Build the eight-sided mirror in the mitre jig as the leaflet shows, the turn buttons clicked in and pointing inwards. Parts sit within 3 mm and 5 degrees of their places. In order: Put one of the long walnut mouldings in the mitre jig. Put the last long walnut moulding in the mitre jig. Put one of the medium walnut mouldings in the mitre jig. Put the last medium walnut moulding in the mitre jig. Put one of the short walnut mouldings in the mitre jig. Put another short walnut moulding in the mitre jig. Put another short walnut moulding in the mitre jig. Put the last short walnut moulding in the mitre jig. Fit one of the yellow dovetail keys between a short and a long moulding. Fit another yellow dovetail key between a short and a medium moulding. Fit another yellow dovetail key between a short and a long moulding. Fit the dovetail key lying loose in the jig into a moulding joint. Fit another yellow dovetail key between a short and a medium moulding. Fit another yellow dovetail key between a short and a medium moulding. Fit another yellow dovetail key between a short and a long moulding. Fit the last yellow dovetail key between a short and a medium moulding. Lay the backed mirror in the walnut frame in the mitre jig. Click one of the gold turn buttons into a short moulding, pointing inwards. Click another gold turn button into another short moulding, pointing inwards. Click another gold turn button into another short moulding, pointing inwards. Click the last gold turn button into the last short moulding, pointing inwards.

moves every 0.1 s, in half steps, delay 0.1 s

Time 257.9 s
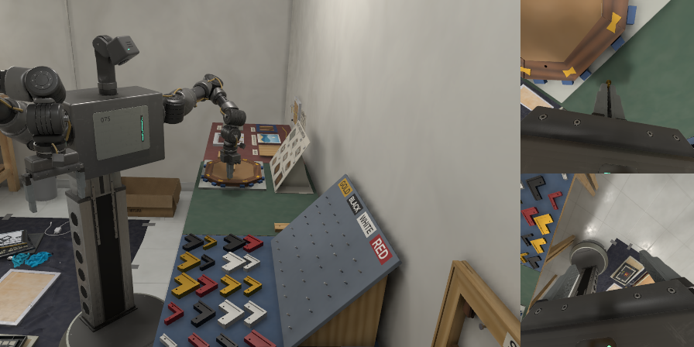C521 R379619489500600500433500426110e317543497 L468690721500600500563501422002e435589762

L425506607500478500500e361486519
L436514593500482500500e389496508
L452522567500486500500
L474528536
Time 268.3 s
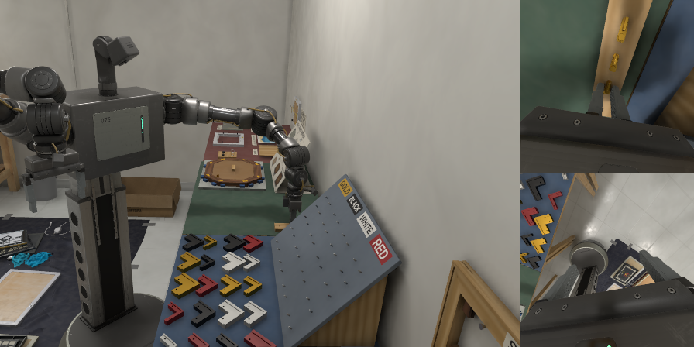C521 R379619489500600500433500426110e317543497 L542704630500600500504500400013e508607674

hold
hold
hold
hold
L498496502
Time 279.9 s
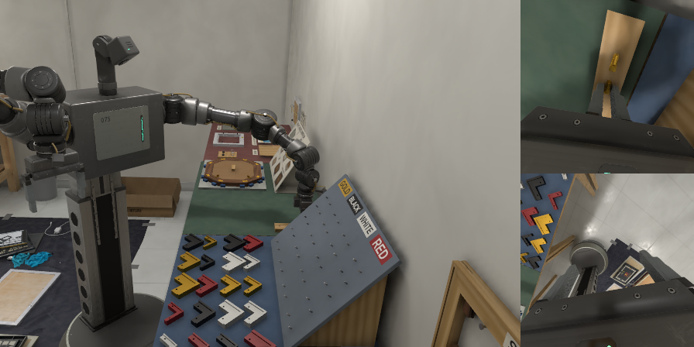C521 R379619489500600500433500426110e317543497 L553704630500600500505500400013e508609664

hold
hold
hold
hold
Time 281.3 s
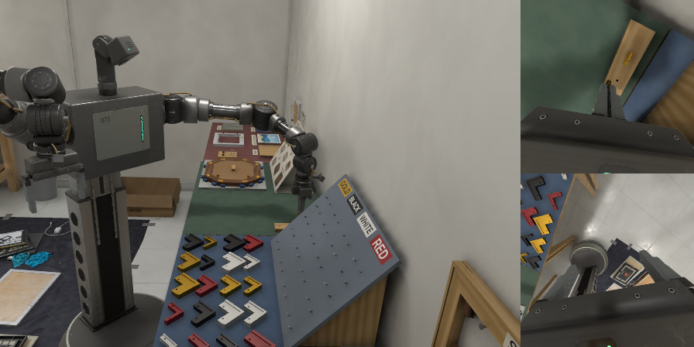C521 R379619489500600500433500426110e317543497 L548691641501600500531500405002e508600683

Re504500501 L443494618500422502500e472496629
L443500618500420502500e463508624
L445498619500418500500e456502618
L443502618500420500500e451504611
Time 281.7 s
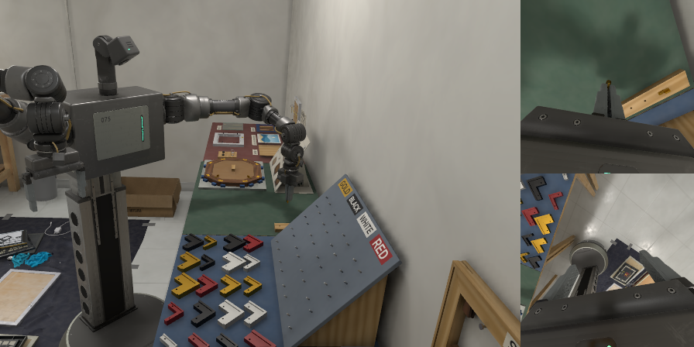C521 R379619489500600500433500426110e317543497 L535690669501600500582499443002e500600710

L445498619500420500500
L447500621500418502500
L451500622500418502500
L455500620500420502500
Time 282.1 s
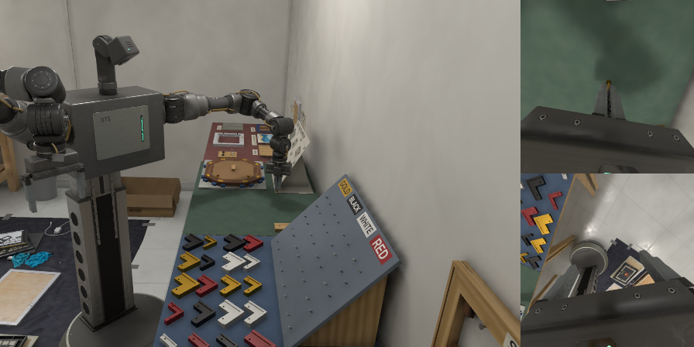C521 R379619489500600500433500426110e317543497 L526690691500600500600500492002e486600732

L457500623500420500500
L457500623502420500500
L459498621502422500500
L461500623500420500500
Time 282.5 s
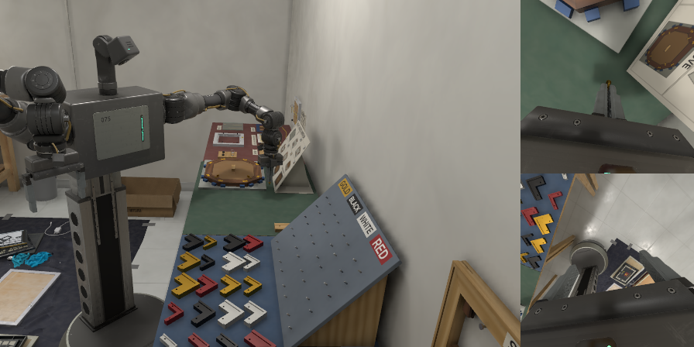C521 R379619489500600500433500426110e317543497 L517690717500600500588500548002e470599747

L463500626500418500500e431482547
L465500624500422500500
L464498626502422500500
L463498622502422498500
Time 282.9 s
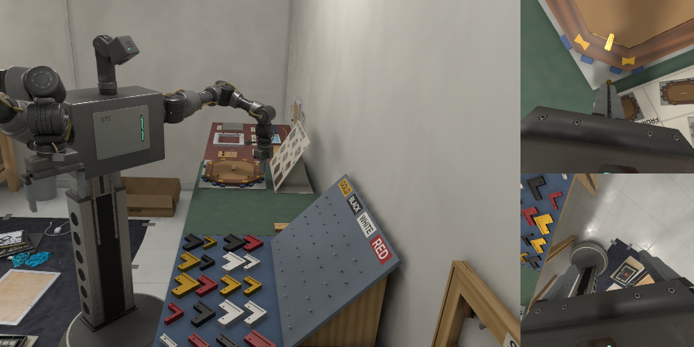C521 R379619489500600500433500426110e317543497 L510690744499600500545500589002e455596756

L463500622500420498500
L463500622500420500500e462508518
L463498624500420500500
L462498619502422500500e489500504
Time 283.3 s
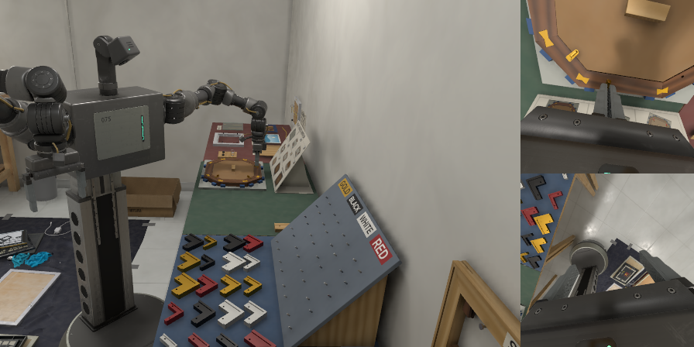C521 R379619490500600500433500425110e317543497 L502690770500600499488501599002e447597760

L462498619502422500500e506496499
L464500618502424500500e524514492
L468510604502432498500e533532487
L476522581502446500500e548540478
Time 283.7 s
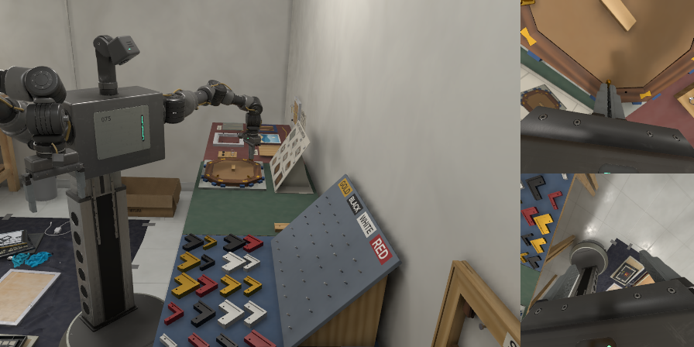C521 R378619489500600500433500426110e317543497 L495691794500600499438500578002e449599759

L485526550502466500500
L494524521502486500500
L497512504500496500500
hold
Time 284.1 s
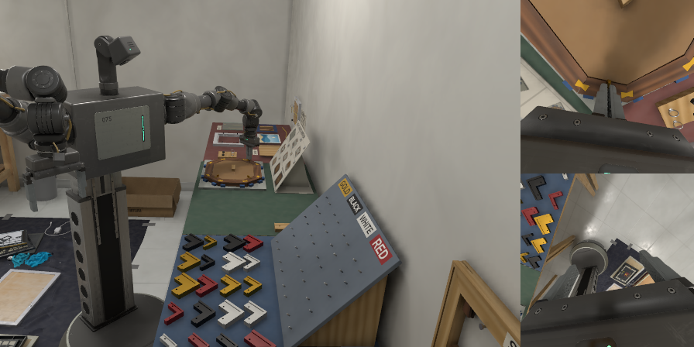C521 R379619489500600500433500425110e317543497 L493696802499600500426500567002e455604756

hold
hold
hold
hold
L495498493
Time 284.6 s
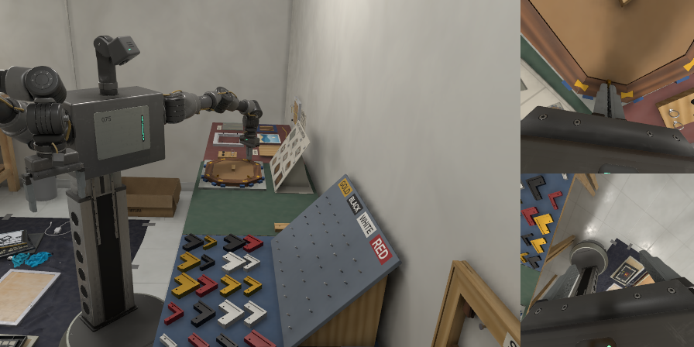C521 R379619489500600500433500426110e317543497 L493696802499600499426500567002e456605755

L493496491
hold
hold
hold
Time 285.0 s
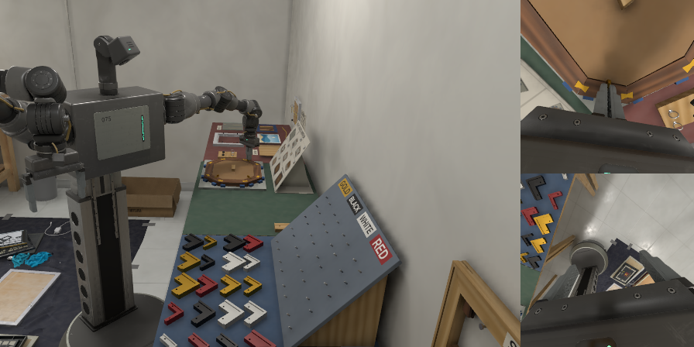C521 R378619489500600500433500426110e317543497 L493696801499600500426500567002e454604756

hold
L496500497
L497502495
L499504496
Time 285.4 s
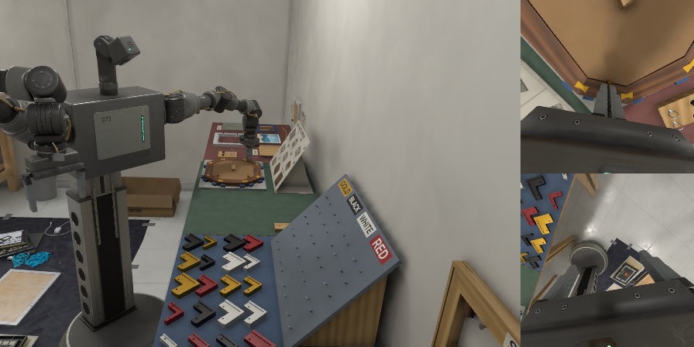C521 R379619489500600500433500426110e317543497 L493696801499600499426500567002e454604756

L499504496
L497504495
L497504495
L496506497
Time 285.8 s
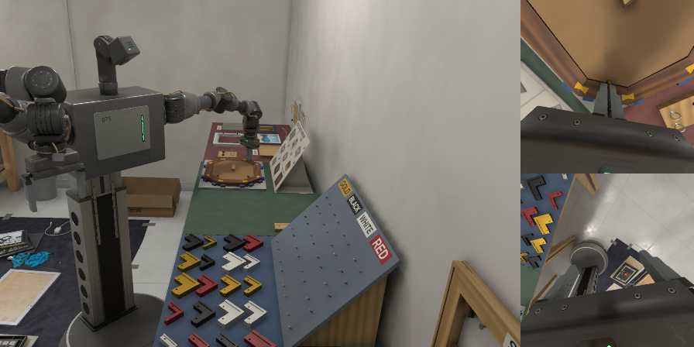C521 R379619489500600500433500426110e317543497 L493698801499600500426500567002e455605756

L496504497
L497504495
L497498495
hold
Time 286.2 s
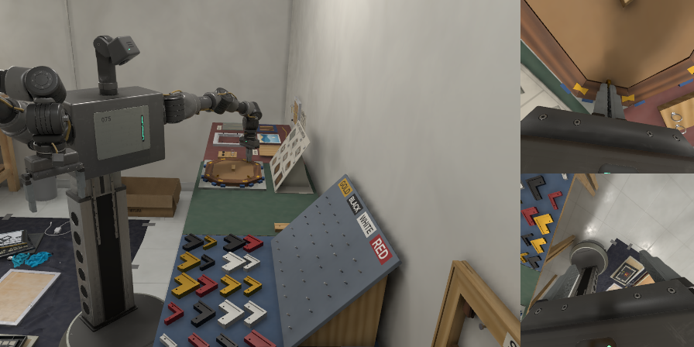C521 R378619489500600500433500426110e317543497 L493698801499600500426500567002e455606756

hold
L496498497
hold
hold
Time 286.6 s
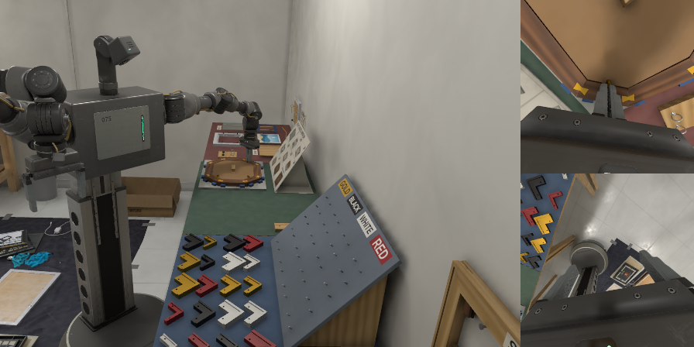C521 R379619489500600500433500425110e317543497 L493698801499600499426500567002e455606756

L497494495
L497490495
hold
hold
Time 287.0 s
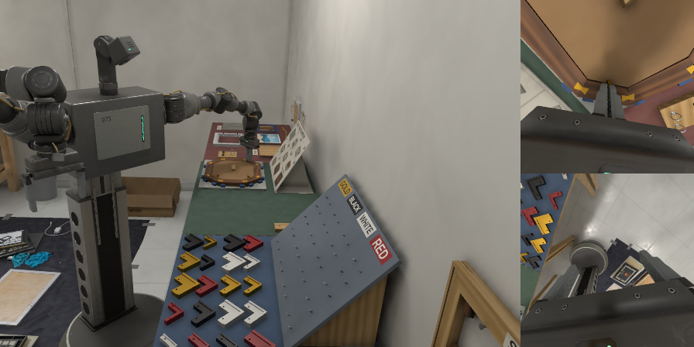C521 R379619489500600500433500426110e317543497 L493697801499600500426500567002e455605756

hold
L496498497
hold
L498500498
L498504498
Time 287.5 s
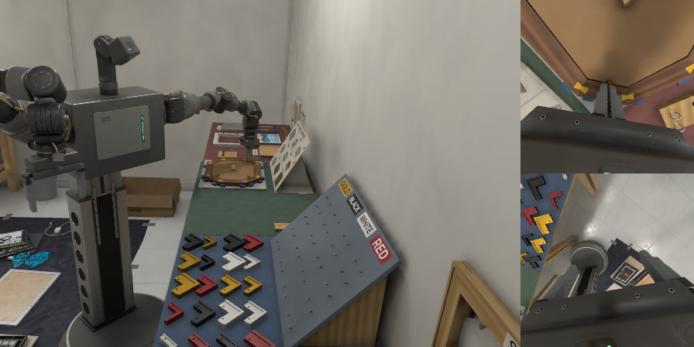C521 R379619489500600500433500426110e317543497 L493697801499600499426500567002e455605756

L498504498
L496506497
L498506498
L498506498
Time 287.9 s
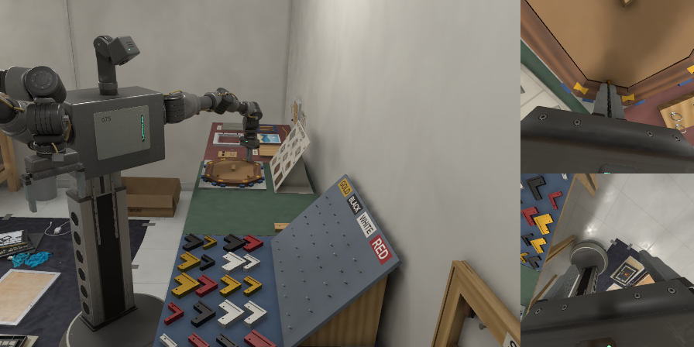C521 R379619489500600500433500426110e317543497 L493698801499600499426500567003e456606755

L496498497
hold
hold
hold
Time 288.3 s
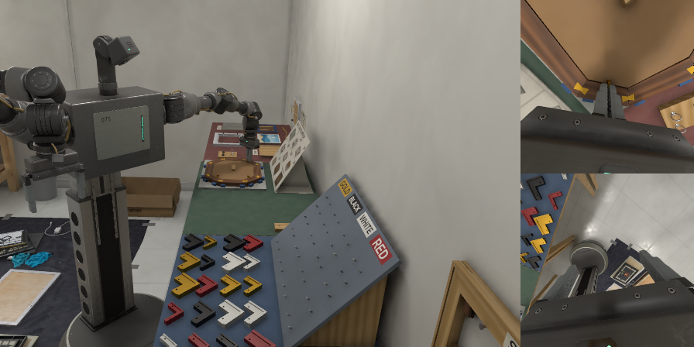C521 R379619489500600500433500425110e317543497 L493698801499600500426500567002e456606755

hold
hold
L498494498
L498490498
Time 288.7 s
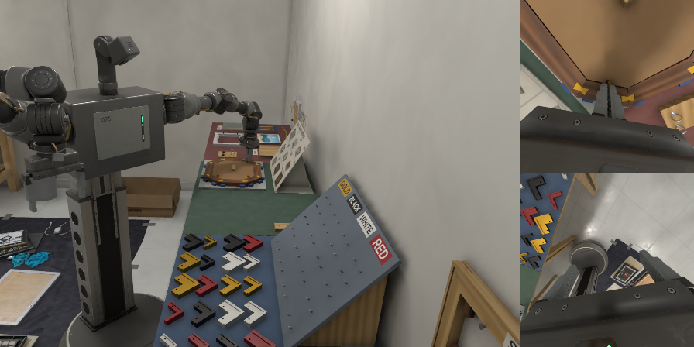C521 R379619489500600500433500426110e317543497 L493698801499600499426500567002e456606755

hold
hold
L496496497502500498500
hold
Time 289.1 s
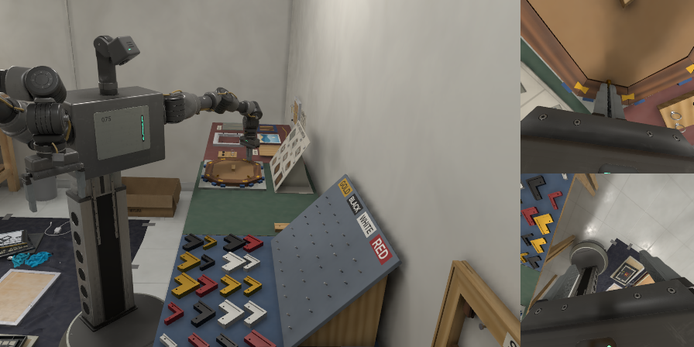C521 R379619489500600500433500426110e317543497 L493697801499600499426500567002e455605756

hold
hold
L498502498
L498504498
